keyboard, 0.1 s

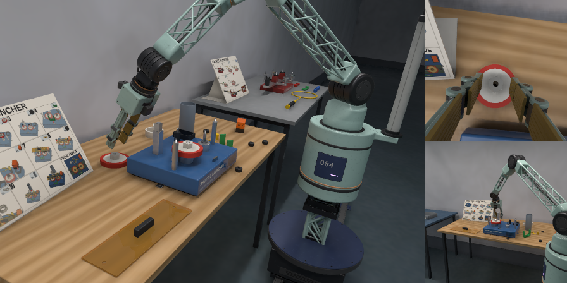R -310 477 1179, -41 88 22, 46 0 89, 55. Base. Camera 570, 3 36 93, 100 -9 0

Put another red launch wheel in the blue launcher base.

> a1 f4 w1
